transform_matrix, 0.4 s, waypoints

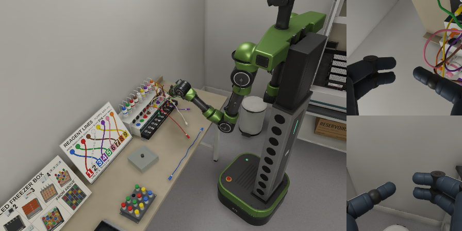R 329 -638 930, 53 -84 -6, -84 -54 8, 22, tips 0 -20 130, 12 19 131, -12 19 131. L 584 240 1067, 66 -68 -32, 42 69 -59, 22, tips 0 21 129, 12 -19 130, -12 -19 131. Base. Camera -507 1256 2121, 56 -49 -67, -71 -70 -7
right matrix: 0.102 -0.840 0.532 0.329 -0.012 -0.536 -0.844 -0.638 0.995 0.080 -0.064 0.930; gripper: 0.022; thumb: 0.000 -0.020 0.130; index: 0.012 0.019 0.131; middle: -0.012 0.019 0.131
left matrix: -0.626 0.422 0.656 0.584 -0.251 0.687 -0.682 0.240 -0.738 -0.591 -0.324 1.067; gripper: 0.022; thumb: 0.000 0.021 0.129; index: 0.012 -0.019 0.130; middle: -0.012 -0.019 0.131
base: 0.000 0.000 0.000

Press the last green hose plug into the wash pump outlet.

right matrix: 0.102 -0.840 0.532 0.329 -0.012 -0.536 -0.844 -0.638 0.995 0.079 -0.065 0.930
left matrix: -0.563 0.688 0.457 0.604 0.369 0.704 -0.607 0.163 -0.740 -0.173 -0.650 1.046; thumb: 0.000 0.021 0.130; index: 0.012 -0.020 0.131
